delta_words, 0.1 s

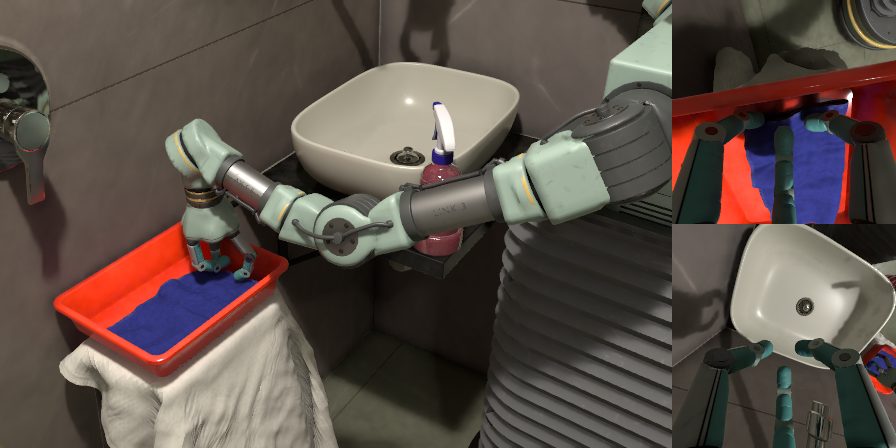R 156 385 1467, 0 100 0, -61 0 -79, 30, tips 0 -23 147, 20 12 147, -20 12 147. L -203 767 1043, 5 100 2, 96 -5 -27, 39, tips 0 34 141, 30 -17 147, 13 7 121. Camera 1482, 0 54 84, 100 1 0

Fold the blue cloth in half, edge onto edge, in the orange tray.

R right 0 tipaway 0 open 1t500500500i500500501m500500501 L right 1 down 5 tipaway 2 tipleft 2 close 1t500500500i500500500m500500500
